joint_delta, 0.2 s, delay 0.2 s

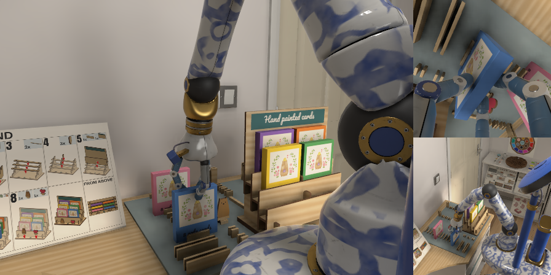R joints -22 24 -18 123 15 24 -7, 478 41 127, 18 0 -98, 98 0 18, 28, tips 0 -22 148, 19 12 147, -19 12 147. Torso joints 585. Base. Camera -114 326 382, 86 -47 -19, -48 -88 -1

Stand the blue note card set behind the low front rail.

R500500500500500499500472t500526484i470481477m530481477
